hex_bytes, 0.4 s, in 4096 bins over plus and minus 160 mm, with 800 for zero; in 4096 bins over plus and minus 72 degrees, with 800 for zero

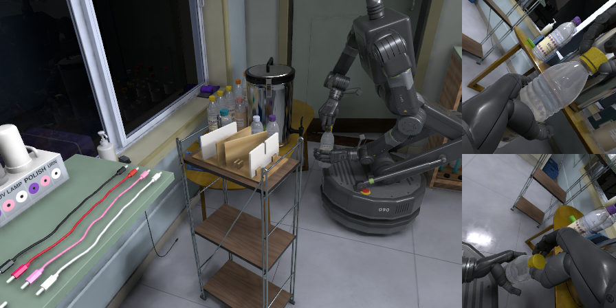R 440 731 1447, 0 100 0, -66 0 -75, 22, tips 15 28 124, 24 64 125, 5 66 125, -10 43 55, -22 42 51. L 414 857 1474, -67 0 74, 74 0 67, 70, tips 15 -5 124, 21 -89 125, 4 -90 125, -13 -91 122, -27 -92 108. Base. Camera 1278, -3 51 86, 100 6 0

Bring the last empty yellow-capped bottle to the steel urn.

800800800800800800ECD8008008008008008008008008008008008008008008007FA80180880080080041B80D8128007FF7E9800800800800800800800800800800800800800
